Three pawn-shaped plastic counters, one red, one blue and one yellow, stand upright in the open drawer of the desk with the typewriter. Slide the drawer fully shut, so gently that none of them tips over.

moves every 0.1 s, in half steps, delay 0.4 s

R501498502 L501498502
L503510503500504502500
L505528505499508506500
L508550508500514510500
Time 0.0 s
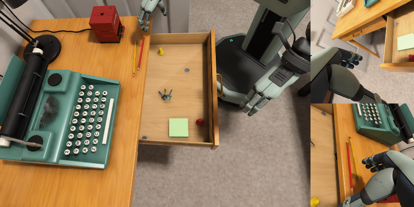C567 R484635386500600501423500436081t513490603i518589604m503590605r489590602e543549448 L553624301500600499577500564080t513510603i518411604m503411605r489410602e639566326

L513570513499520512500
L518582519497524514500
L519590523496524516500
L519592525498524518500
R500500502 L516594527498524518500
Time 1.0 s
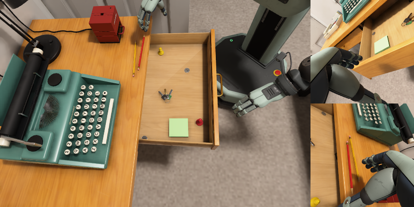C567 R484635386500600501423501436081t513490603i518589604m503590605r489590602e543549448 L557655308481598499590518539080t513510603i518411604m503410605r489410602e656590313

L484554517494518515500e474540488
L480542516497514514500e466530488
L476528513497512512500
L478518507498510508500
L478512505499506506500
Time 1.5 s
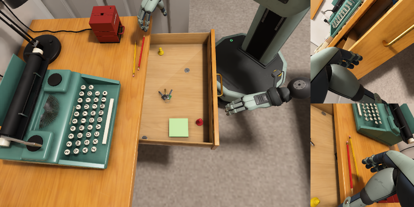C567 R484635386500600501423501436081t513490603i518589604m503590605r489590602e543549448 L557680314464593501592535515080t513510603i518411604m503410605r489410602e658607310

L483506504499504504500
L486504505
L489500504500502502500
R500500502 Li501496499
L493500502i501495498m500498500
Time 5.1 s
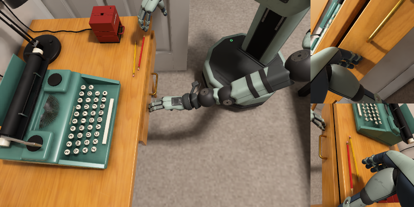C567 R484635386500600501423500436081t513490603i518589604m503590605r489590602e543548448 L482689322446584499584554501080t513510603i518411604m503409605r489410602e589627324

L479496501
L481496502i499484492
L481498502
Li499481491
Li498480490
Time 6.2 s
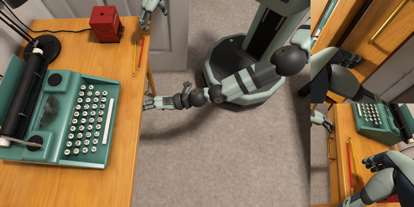C567 R484635386500600501423500436081t513490603i518589604m503590605r489590602e542549447 L474688323444583499583556501080t513511603i518416606m503413605r489410602e583632331

L593494491i501502501m500502500
L597494490i501512507
R502498500 L582496493i501514507
L561500496i501509504m500501500
R497500503 L533500500
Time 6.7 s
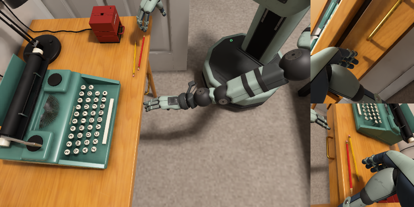C567 R483636387500600501423501436081t513490603i518589604m503590605r489590602e543549448 L482689322446584498584554501080t513511603i516396596m503408605r489410602e590627323

L512500501
hold
hold
hold
hold
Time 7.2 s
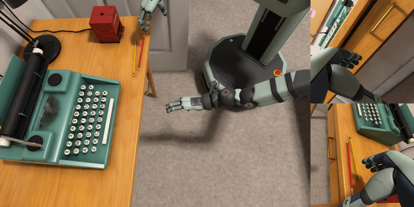C567 R484635386500600501423501436081t513490603i518589604m503590605r489590602e543549448 L501688320446584498584554501080t513511603i518410604m503410605r489410602e605621313

hold
hold
hold
hold
hold
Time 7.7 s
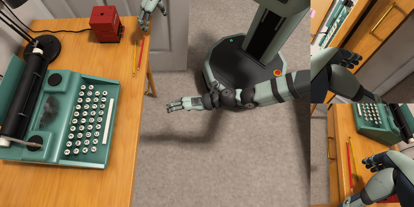C567 R484635386500600501423501436081t513490603i518589604m503590605r489590602e543549448 L501688320446584498584554501080t513510603i518411604m503410605r489410602e605621313

hold
hold
hold
hold
hold
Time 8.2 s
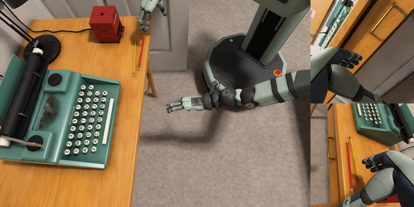C567 R484635386500600501423501436081t513490603i518589604m503590605r489590602e543549448 L501688320446584498584554501080t513510603i518411604m503410605r489410602e605621313

done
